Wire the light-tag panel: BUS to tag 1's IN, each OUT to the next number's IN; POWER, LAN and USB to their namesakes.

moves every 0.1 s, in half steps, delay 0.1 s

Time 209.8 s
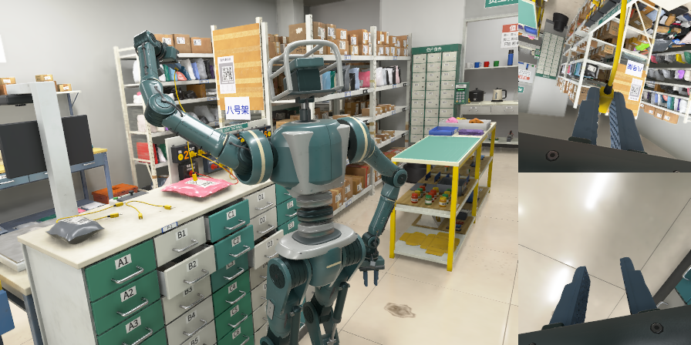C514 R612735644500600500400500495034e637610646 L419484651529538588405500531013e420520555

B514470499
B513474499
B511477499
B509482499
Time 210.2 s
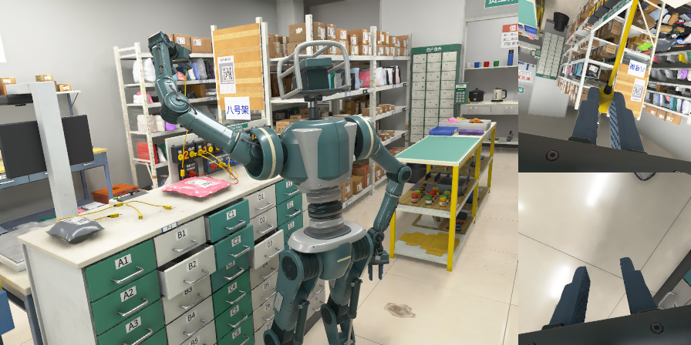C514 R620735656500600500400500495034e646610658 L428483663529538588405500531013e428520568

B506487499
B503492500
hold
hold
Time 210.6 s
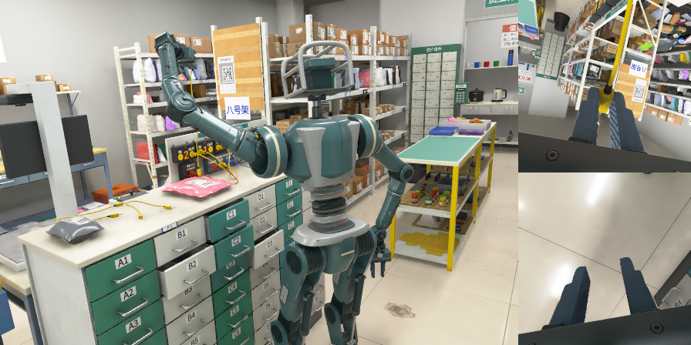C514 R624735660500600500400500495034e650610663 L431483668529538588405500532013e432520573

hold
hold
hold
hold
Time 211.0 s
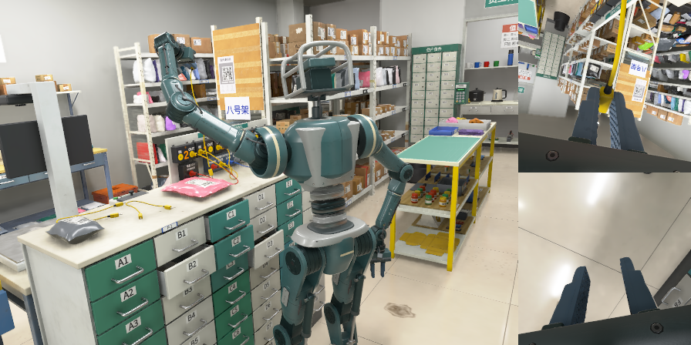C514 R624735660500600500400500495034e650610663 L431483668529538588405500532013e432520573

hold
hold
hold
hold
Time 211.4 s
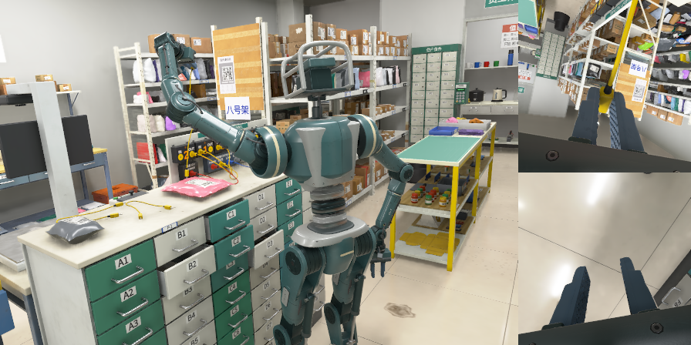C514 R624735660500600500400500495034e650610663 L431483668529538588405500532013e432520573

hold
hold
hold
L500518500492500502500
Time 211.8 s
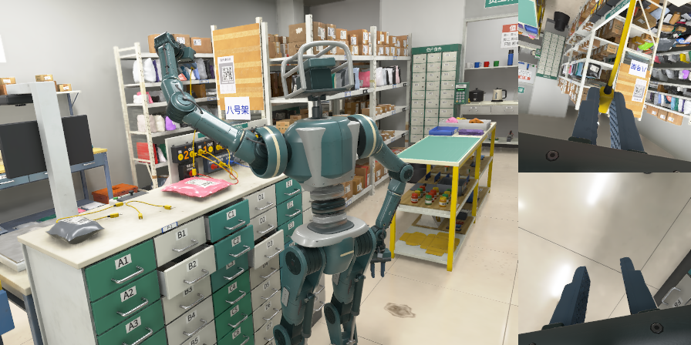C514 R624735660500600500400500495034e650610663 L431483668529538588405500532013e432520573

L503540501485500505500
L511564513481500506500
L519582527479500507500
L532586548479500507500e498504513
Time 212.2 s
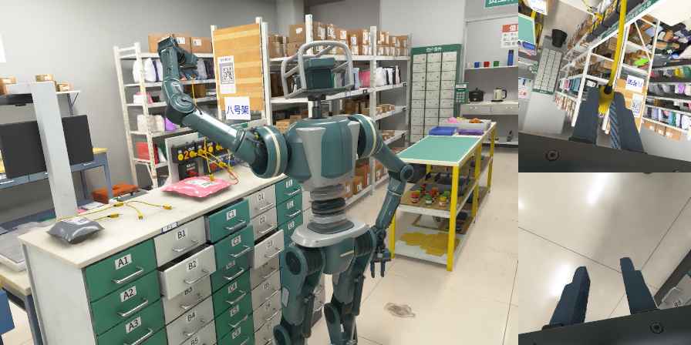C514 R624735660500600500400500495034e650610663 L433494670527549583405500531013e432521573

L544584566481500506500e504494526
L550582572483500505500e506492538
L548582571483500505500e508494544
L544586566483500505500e510494549
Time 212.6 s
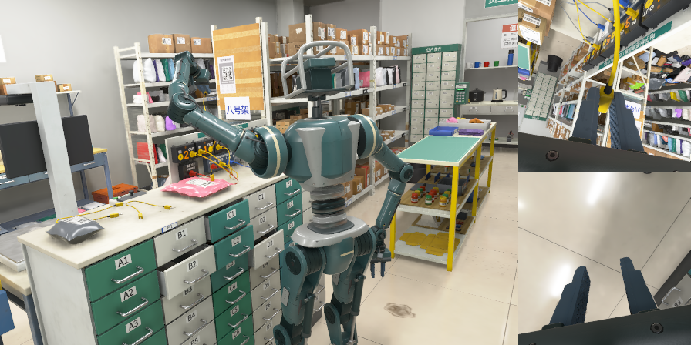C514 R624735660500600500400500495034e650610663 L442513684525561575405500531013e432521579

L541590562482500508500e510496549
L535596556479492507500e513494548
L526602548477480505500e518488544
L517600539477462505500e527478540
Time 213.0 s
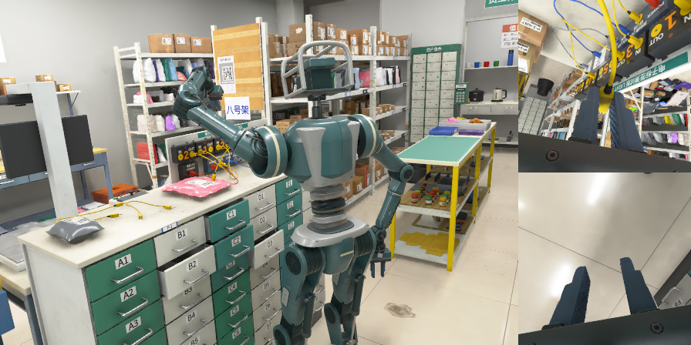C514 R624735660500600500400500495034e650610663 L451534698519573565404500527013e434519590

L510592530478444505500e540466540
L505584523478436503500e548464545
L502580518479434498500e545478555
L500576515480434496500e537498564
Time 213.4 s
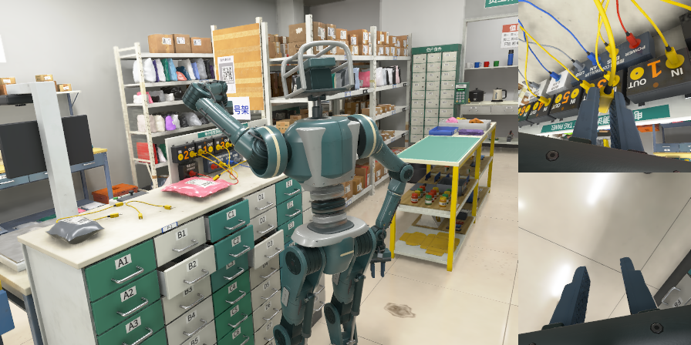C514 R624735660500600500400500495034e650610663 L453554705492584553401500485013e442513600

L500578515481434493500e531516570
L500580519487434494500e530524572
L497580524492434494500e525536572
L483570531497444497500e521542567
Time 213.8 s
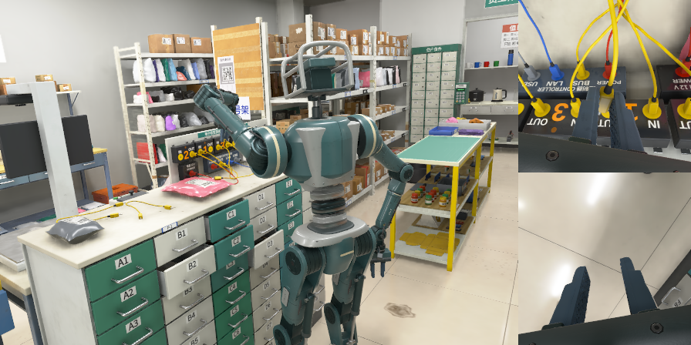C514 R624735660500600500400500495034e650610663 L453572709474591534421500439013e450515615

L469554535499460498500e516546556
L467536529499478498500e504544539
L474518523500492500500e499532523
L485506511
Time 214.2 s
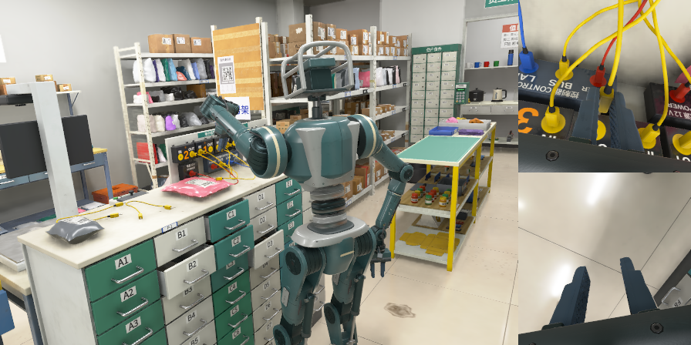C514 R624735660500600500400500495034e650610663 L447583716468592524439500421013e453525627

L497502503
hold
hold
hold
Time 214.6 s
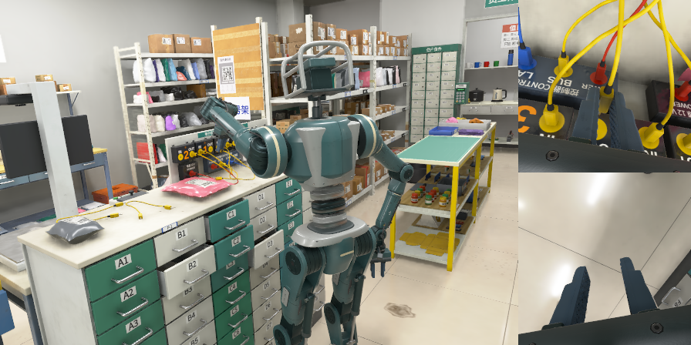C514 R624735660500600500400500495034e650610663 L445583716468591525439500421013e453527629

hold
hold
hold
hold
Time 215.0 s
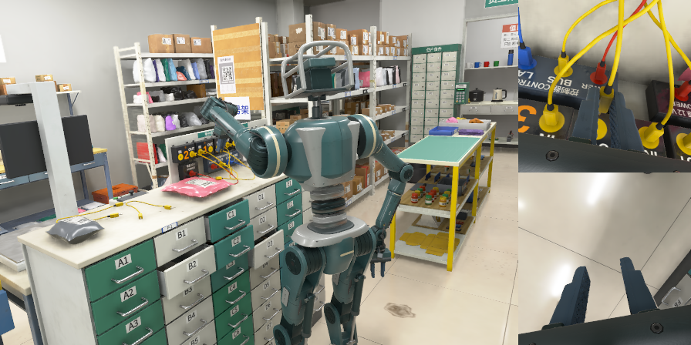C514 R624735660500600500400500495034e650610663 L445583716468591525439500421013e453527629

L493498504
L488496508499498498500
L485496511
L483496512
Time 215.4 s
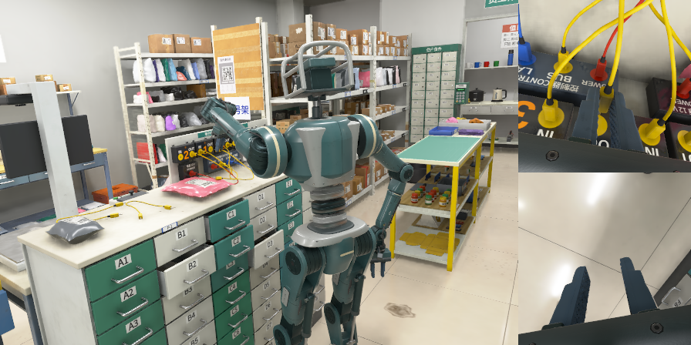C514 R624735660500600500400500495034e650610663 L444583718468592524440500420013e453528629

L483498512
L487500511
L489500510
L489500510
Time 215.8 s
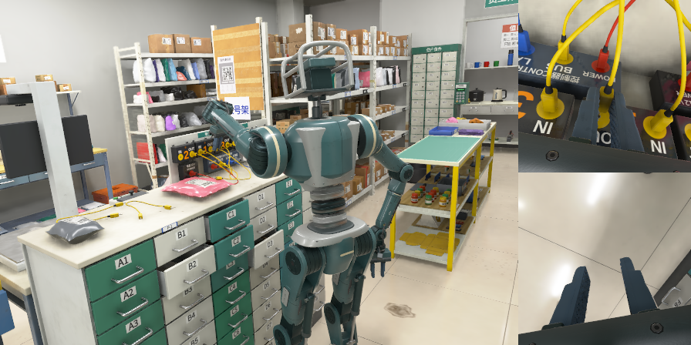C514 R624735660500600500400500495034e650610663 L440582720468592524440500420013e454530632

L485500511
L483500514
L478500517503500503500
L475500521506500506500
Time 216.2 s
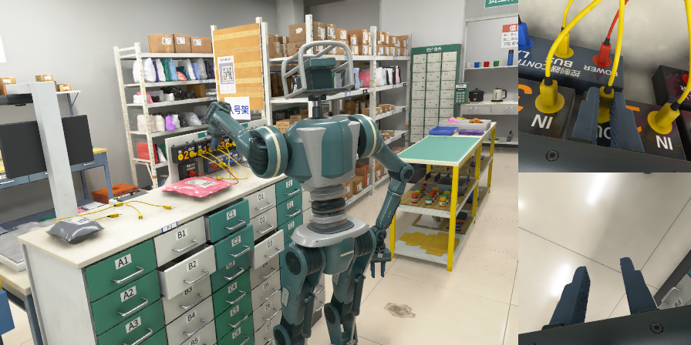C514 R624735660500600500400500495034e650610663 L438582722469592523440500420013e455533634

L469500522
L470500524506500506500
L471500522
L473500521
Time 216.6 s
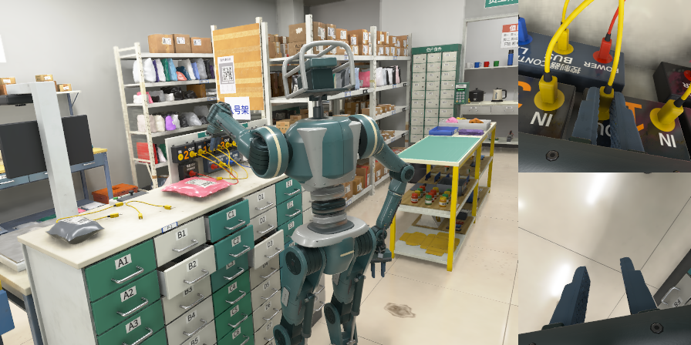C514 R624735659500600501400500495034e650610663 L437582723468592523440499420013e457535636

L483500514508500504500
L492500507504500501500
L493500504
hold
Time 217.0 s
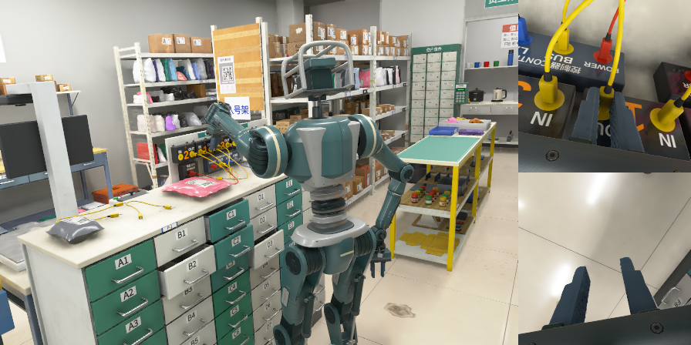C514 R624735660500600500400500495034e650610663 L437582723468592524440500420013e456534635

hold
L499500503
L502500499
L498500501
L495500504500500500513
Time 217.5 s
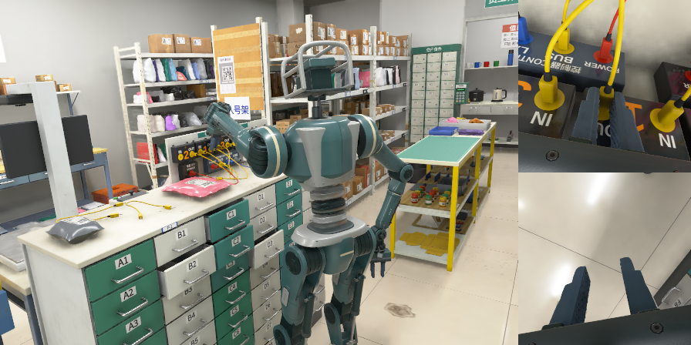C514 R624735660500600500400500495034e650610663 L437582723468591524440500420013e455533634

hold
L500502500
L503500497
hold
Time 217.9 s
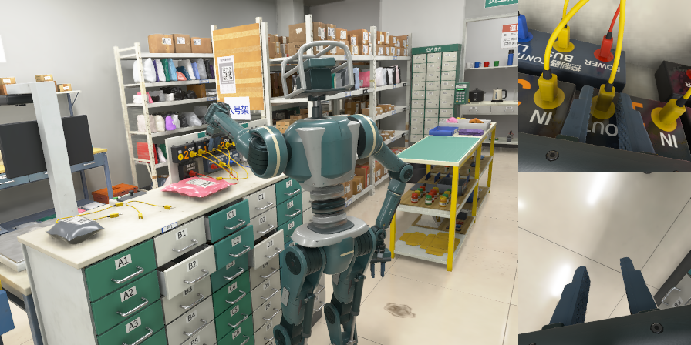C514 R624735660500600500400500495034e650610663 L436582723468591524440500420026e455534634

hold
hold
L507486496e505486496
L517470488500498500500e508472491
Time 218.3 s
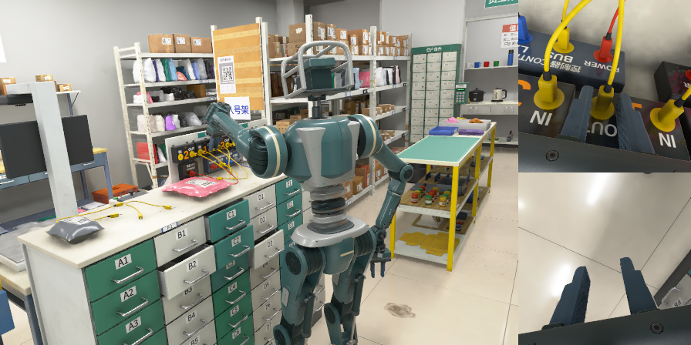C514 R624735660500600500400500495034e650610663 L437582723468591524440500420026e455534634

L533458479500492500500
L548458468500482500503
L566472458500462500500
L579488452498444501500
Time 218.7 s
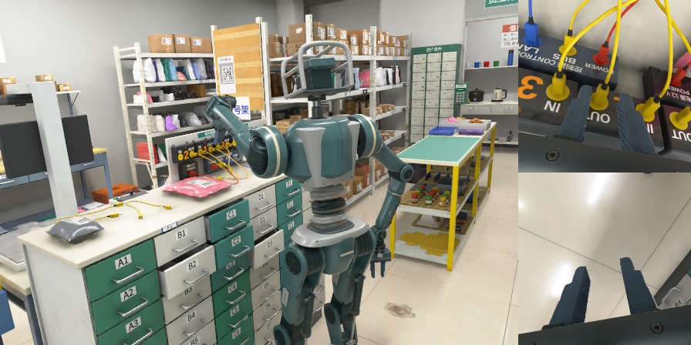C514 R624735660500600500400500495034e650610663 L445573717465591521449501414029e457526631

L579498452499434503500e550472511
L575502453501428502500e553478515
L574504455501428502500e550490520
L574504455500428500503e548496520
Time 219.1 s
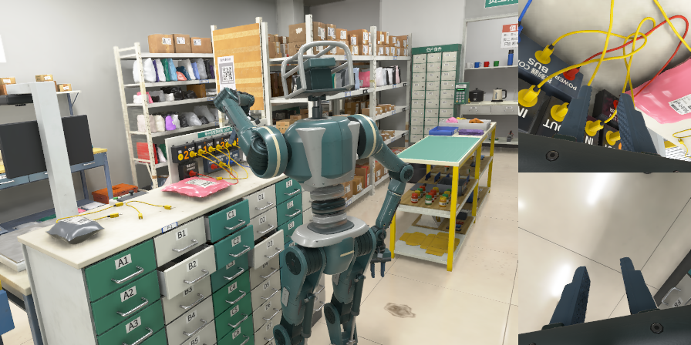C514 R624735660500600500400500495034e650610663 L463573706459591501498500400029e466520632

L576504455500428500500
L578504454499430503500
L578504456499440503500
L572504462500450500500
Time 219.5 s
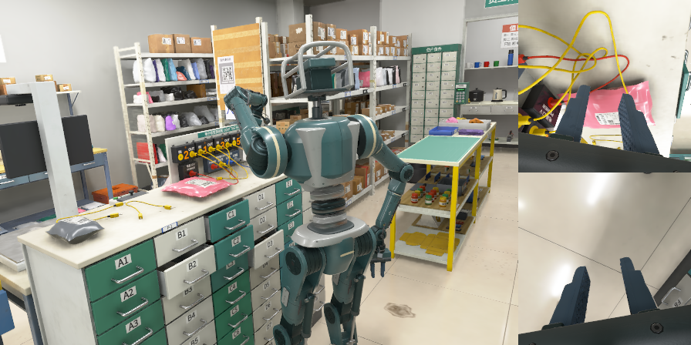C514 R624735660500600500400500495034e650610663 L480574696463591480549500413032e476519636

L554502472500466500500
L536502480500480500500e515492500
L518502490
hold
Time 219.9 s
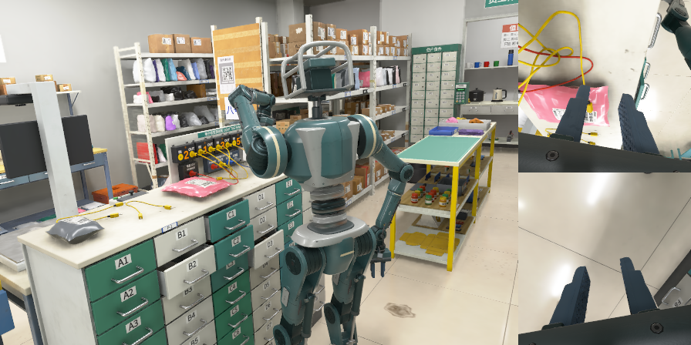C514 R624735660500600500400500495034e650610663 L491575691468591472567500426032e480518637

L500500500
hold
L500500500 B500501501
B499504510
B497509526
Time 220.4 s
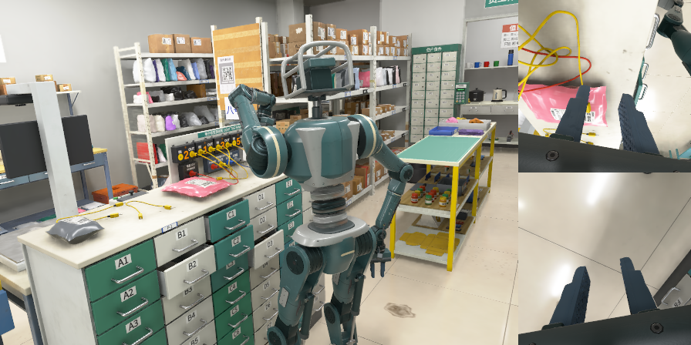C514 R623735660500600500400500495034e650610663 L491575690469591472567500426032e480518636

B495515543
B494520555
B493521560
B494520558
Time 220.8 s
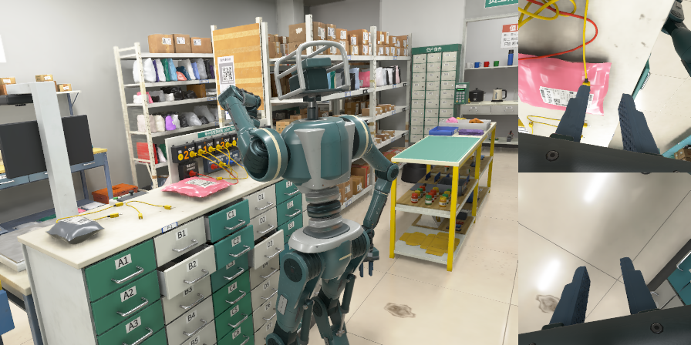C514 R608735664500600500402500481034e636610670 L472575675473591468577500436032e471518623

B495517548
B496512534
B498505516
hold
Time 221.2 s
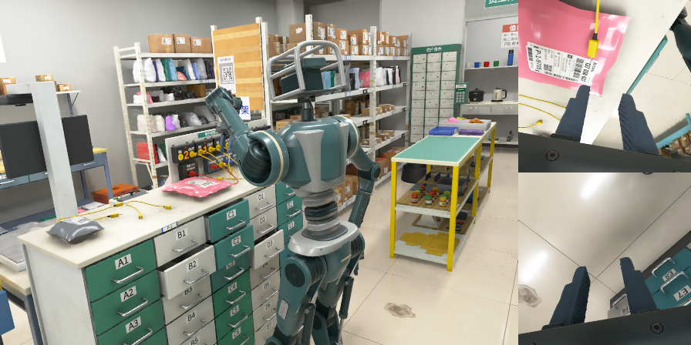C514 R593735665500600500405501468034e619610675 L457575658478591465585500447032e462518604

hold
hold
hold
L490518501
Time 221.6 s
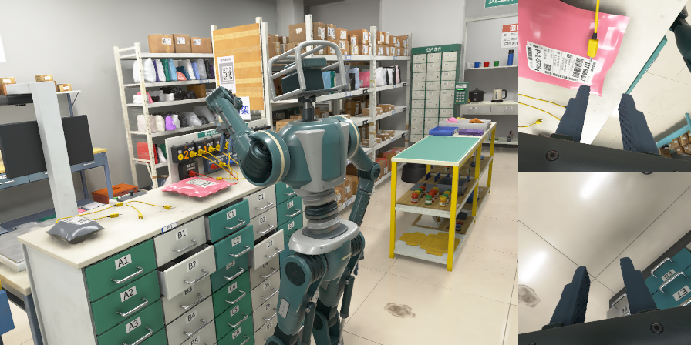C514 R594735665500600500405500468034e618610676 L458575659477591465584500446032e462518604

L478540505
L468562506
L464572507500498500500
L475564506
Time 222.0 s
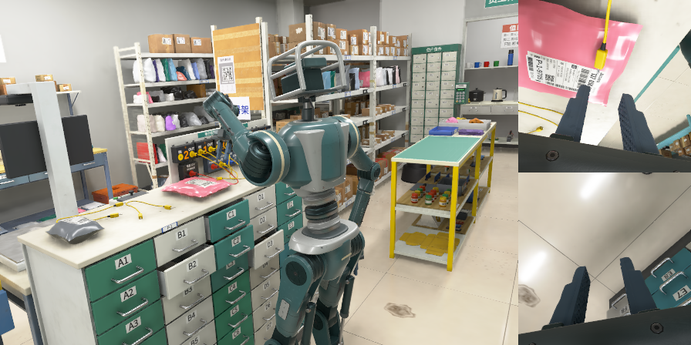C514 R594735665500600500405500468034e618610676 L453585660477591464585500447032e459522605

L489544504e494518508
L498522501e501504504
hold
hold
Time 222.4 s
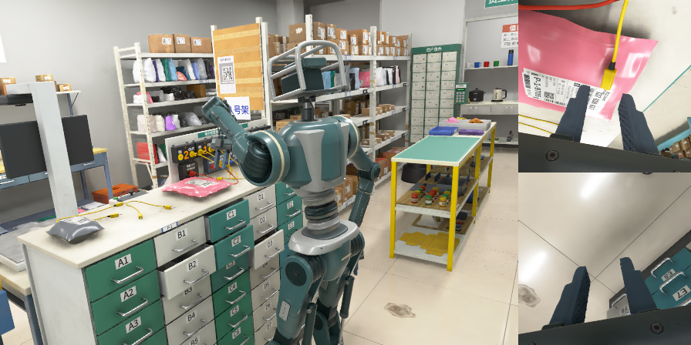C514 R594735665500600500405500468034e618610676 L450593660478591464585500447032e457527607

hold
L498510494495500504496
L496524489488500508491
L496534489484500509500
L498536492486500509500
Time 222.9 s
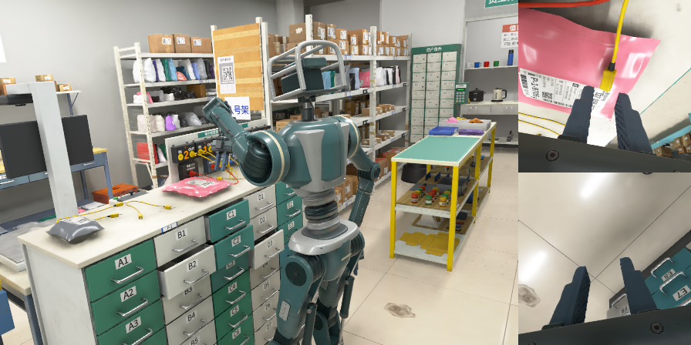C514 R594735665500600500405500468034e618610676 L450596659475588460585500447023e458528609

L500532494e495528512
L499524498498502501500e489522504
L498512501e492512502
L500504500500500500500
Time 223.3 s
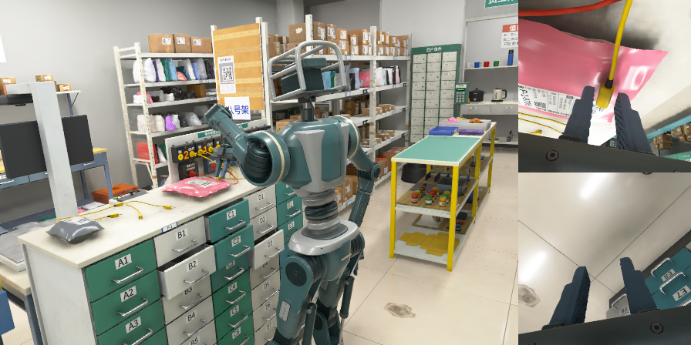C514 R594735665500600500405500468034e618610676 L449603658472584455585500447023e458534612

hold
L500500500500500500477
hold
hold
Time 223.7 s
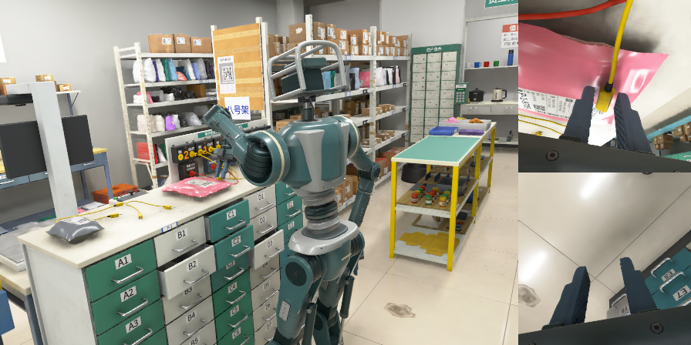C514 R594735665500600500405500468034e618610676 L449603658472584455585500447018e458534612

hold
hold
hold
L500484500
L500466500500502500500
